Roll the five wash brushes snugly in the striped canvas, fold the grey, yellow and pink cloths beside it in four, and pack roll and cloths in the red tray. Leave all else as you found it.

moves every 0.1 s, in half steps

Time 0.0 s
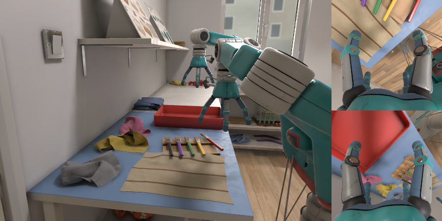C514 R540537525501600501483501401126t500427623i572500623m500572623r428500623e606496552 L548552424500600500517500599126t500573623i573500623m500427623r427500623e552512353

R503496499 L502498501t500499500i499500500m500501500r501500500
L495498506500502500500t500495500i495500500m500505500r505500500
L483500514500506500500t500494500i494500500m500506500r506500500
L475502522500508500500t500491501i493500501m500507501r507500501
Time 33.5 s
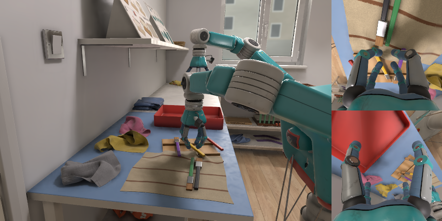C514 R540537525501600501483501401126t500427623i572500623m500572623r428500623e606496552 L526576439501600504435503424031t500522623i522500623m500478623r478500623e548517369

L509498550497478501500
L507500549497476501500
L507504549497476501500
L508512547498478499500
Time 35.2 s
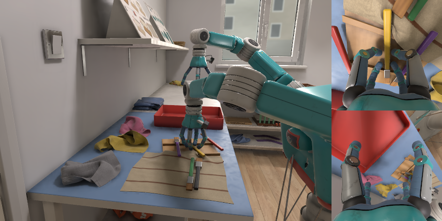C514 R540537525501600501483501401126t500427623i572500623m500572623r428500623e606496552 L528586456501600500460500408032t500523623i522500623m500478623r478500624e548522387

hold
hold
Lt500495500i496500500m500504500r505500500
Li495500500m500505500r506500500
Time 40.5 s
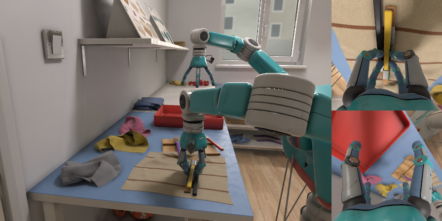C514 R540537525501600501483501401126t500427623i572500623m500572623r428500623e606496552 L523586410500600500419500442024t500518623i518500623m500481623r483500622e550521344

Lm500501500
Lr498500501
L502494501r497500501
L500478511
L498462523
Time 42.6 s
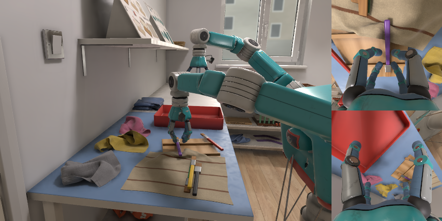C514 R540537525501600501483501401126t500427623i572500623m500572623r428500623e606496552 L515578455500600500432500427031t500522623i523500623m500478623r478500623e549523391

L497516523
hold
hold
hold
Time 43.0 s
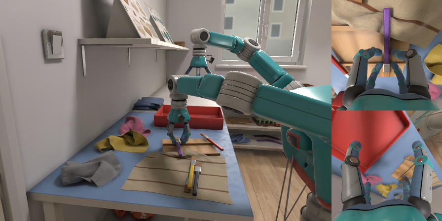C514 R540537525501600501483501401126t500427623i572500623m500572623r428500623e606496552 L514581458500600500433500426031t500522623i523500623m500478623r478500623e549525395

L502504501
L502512501
L502516501
L500514500
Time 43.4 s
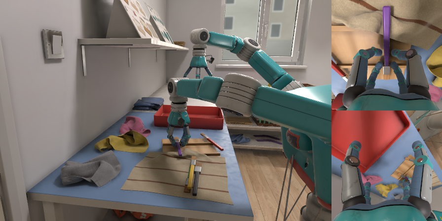C514 R540537525501600501483501401126t500427623i572500623m500572623r428500623e606496552 L514584458500600500433500426031t500522623i523500623m500478623r478500623e549526395

L501514498
L503514499
hold
L502500501
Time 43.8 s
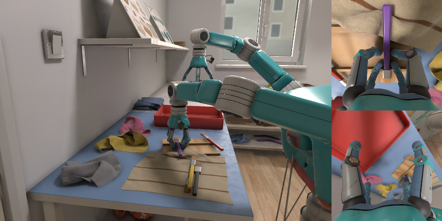C514 R540537525501600501483501401126t500427623i572500623m500572623r428500623e606497552 L514586458500600500433500426031t500522623i523500623m500478623r478500623e548528394

hold
Lt500496500i496500500m500505500r505500500
hold
Li496500500r505500500
Lt500496500i495500500m500505500r505500500
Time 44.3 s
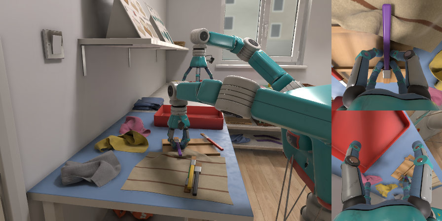C514 R540537525501600501483501401126t500427623i572500623m500572623r428500623e606496552 L514587458500600500433500426023t500518623i519500623m500482623r482500623e549528394

Lt500496501m500505500r505500500
Li495500500m500505500r505500500
Lt500501500i499500500m500501499r502500499
Lt500497498i494500498m500506497r506500497
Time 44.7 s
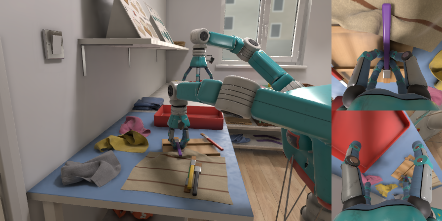C514 R540537525501600501483501401126t500427623i572500623m500572623r428500623e606496552 L514586458500600500433500426020t500517624i517500624m500484624r484500624e549528394

Lt500493496i490500495m500511494r511500494
Lt500491495i487500493m500514493r514500493
hold
Lm500512494
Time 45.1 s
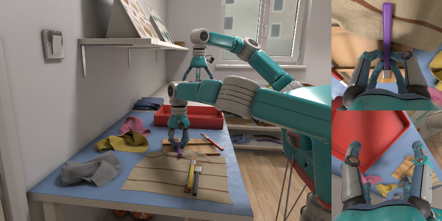C514 R540537525501600501483501401126t500427623i572500623m500572623r428500623e606496552 L514587458500600500433500426016t500515622i514500622m500485622r486500623e549528394

hold
Lt500493497i490500495
hold
L501494498
L501486498
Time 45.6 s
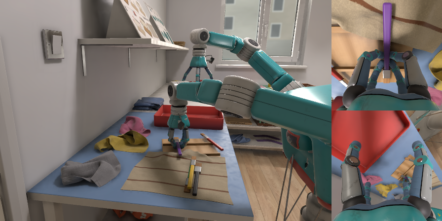C514 R540537525501600501483501401126t500427623i572500623m500572623r428500623e606496552 L514586458500600500433500426016t500515622i514500622m500485622r486500623e548528394

L502482501
L502480501
L502482501
L501480498
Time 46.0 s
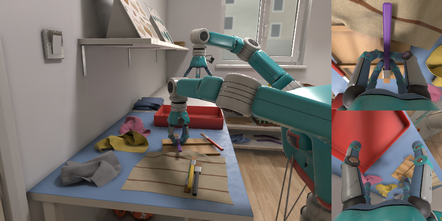C514 R540537525501600501483501401126t500427623i572500623m500572623r428500623e606496552 L514583458500600500433500426016t500515622i514500622m500485622r486500623e549526395

L503480499500508500500
L501476498501522498500
L502476496501534498500
L503476493500538500500
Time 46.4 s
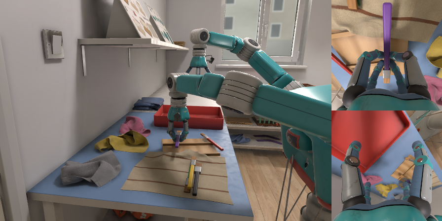C514 R540537525501600501483501401126t500427623i572500623m500572623r428500623e606496552 L514578458500600500421501439016t500515622i514500622m500485622r486500623e549525394

L504478491500538500500
L505478489500538500500
L506480487500538500500
L505482485500538500500
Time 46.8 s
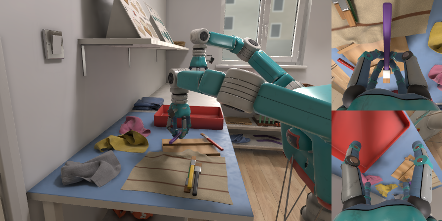C514 R540537525501600501483501401126t500427623i572500623m500572623r428500623e606496552 L515575455500600500407500463016t500515622i514500622m500485622r486500623e549523391

L505484483500538500500
L506486481500538500500
L507488479500538500500
L507488479500538500500
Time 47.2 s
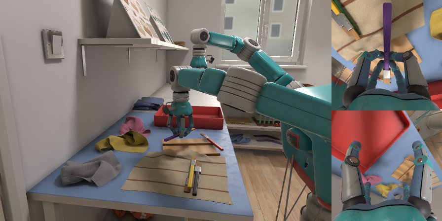C514 R540537525501600501483501401126t500427623i572500623m500572623r428500623e606496552 L516572451500600500400500491016t500515622i514500622m500485622r486500623e548522387

L507490479500538500500
L507492479500538500500
L507492479500538500500
L507492479500536500500
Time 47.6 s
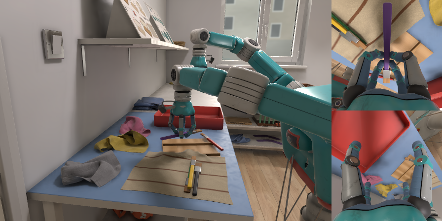C514 R540537525501600501483501401126t500427623i572500623m500572623r428500623e606496552 L517571447500600500402500519016t500515622i514500622m500485622r486500623e547521381

L505492478500536500500
L505492478500538500500
L507494479500538500500
L507496479500538500500
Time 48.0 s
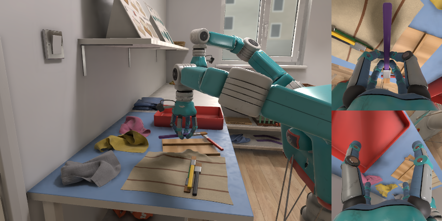C514 R540537525501600501483501401126t500427623i572500623m500572623r428500623e606496552 L518570442500600500411500546016t500515622i514500622m500485622r486500623e547521376

L508496477501538498500
L508496477501538498500
L505496478500538500500
L505496478500538500500
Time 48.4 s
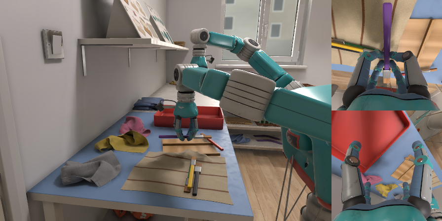C514 R540537525501600501483501401126t500427623i572500623m500572623r428500623e606496552 L520570438500600500428500569016t500515622i514500622m500485622r486500623e546522371

L507496479500538500500i490501495m499512494
L507496479500538500500t500492496i490501495m499512494
L507498479500538500500i490501495m499512494
L506498476500538500500i490501495m499512494
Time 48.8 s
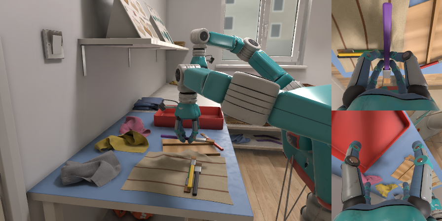C514 R540537525501600501483501401126t500427623i572500623m500572623r428500623e606496552 L521570433500600500450500586016t500515622i515500622m500485622r486500623e546523366

L506498476500538500500i490501495m499512494e502498477
L507498479500536500500i490501495m499512494
L507500479500538500500i490501495m499512494r513501493
L505502478500538500500i490501495m498512494r513501493
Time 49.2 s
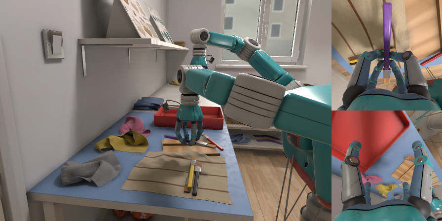C514 R540537525501600501483501401126t500427623i572500623m500572623r428500623e606496552 L522571428500600500476500597016t500515622i515500622m500485622r486500623e546523361

L505500478500538500500i490501495m498512494r513501493
L507498479500538500500i490501495m498512494r512501494
L507500479500538500500i490501495m498512494r512501494
L505502478500536500500i490501495m498512494r512501494
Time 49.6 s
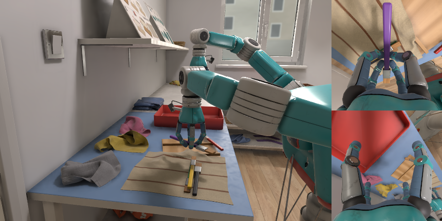C514 R540537525501600501483501401126t500427623i572500623m500572623r428500623e606496552 L523571424500600500504500600016t500515622i515500622m500485622r486500623e546524356

L505502478500538500500i490501495m498512494r512501494
L507502479500538500500i490501495m498512494r512501494
L507502479500538500500i490501495m498512494r512501494
L505504478500538500500i490501495m498512494r512501494
